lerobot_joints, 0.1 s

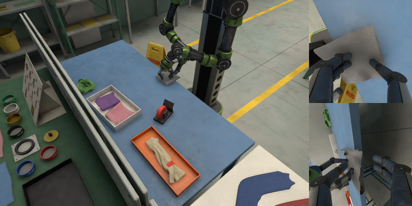R joints -93 -30 106 -99 -96 -77, 299 -52 7, 87 0 -50, -50 0 -87, 59, tips 0 -39 145, 12 37 147, -12 38 146. L joints -38 -8 121 -10 -74 -166, 395 -6 19, 1 0 -100, 91 -41 1, 40, tips 0 29 145, 12 -28 146, -12 -28 146. Torso joints 578. Base. Camera 1140 888 944, -40 -57 -72, -80 60 -3
{"right_j1.pos": -93.4, "right_j2.pos": -30.0, "right_j3.pos": 106.2, "right_j4.pos": -98.9, "right_j5.pos": -95.5, "right_j6.pos": -77.0, "right_grip.pos": 47, "right_thumb_x.pos": 0.0, "right_thumb_y.pos": -38.9, "right_thumb_z.pos": 145.3, "right_index_x.pos": 11.5, "right_index_y.pos": 37.4, "right_index_z.pos": 146.5, "right_middle_x.pos": -11.5, "right_middle_y.pos": 37.9, "right_middle_z.pos": 146.3, "left_j1.pos": -38.4, "left_j2.pos": -7.7, "left_j3.pos": 120.7, "left_j4.pos": -9.6, "left_j5.pos": -73.7, "left_j6.pos": -166.3, "left_grip.pos": 32, "left_thumb_x.pos": 0.0, "left_thumb_y.pos": 29.3, "left_thumb_z.pos": 145.3, "left_index_x.pos": 11.5, "left_index_y.pos": -27.8, "left_index_z.pos": 146.3, "left_middle_x.pos": -11.5, "left_middle_y.pos": -28.0, "left_middle_z.pos": 146.5, "t1.pos": 578.0, "forward.pos": 0.0, "left.pos": 0.0, "turn_left.pos": 0.0}

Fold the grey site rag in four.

{"right_j1.pos": -93.4, "right_j2.pos": -30.0, "right_j3.pos": 106.2, "right_j4.pos": -98.9, "right_j5.pos": -95.5, "right_j6.pos": -77.0, "right_grip.pos": 48, "right_thumb_x.pos": 0.0, "right_thumb_y.pos": -39.5, "right_thumb_z.pos": 145.4, "right_index_x.pos": 11.5, "right_index_y.pos": 37.3, "right_index_z.pos": 146.6, "right_middle_x.pos": -11.5, "right_middle_y.pos": 38.3, "right_middle_z.pos": 146.3, "left_j1.pos": -38.5, "left_j2.pos": -7.8, "left_j3.pos": 121.3, "left_j4.pos": -9.7, "left_j5.pos": -74.2, "left_j6.pos": -166.2, "left_grip.pos": 33, "left_thumb_x.pos": 0.0, "left_thumb_y.pos": 28.5, "left_thumb_z.pos": 144.5, "left_index_x.pos": 11.5, "left_index_y.pos": -29.2, "left_index_z.pos": 147.2, "left_middle_x.pos": -11.5, "left_middle_y.pos": -30.0, "left_middle_z.pos": 147.4, "t1.pos": 577.8, "forward.pos": 0.1, "left.pos": 0.0, "turn_left.pos": 0.0}
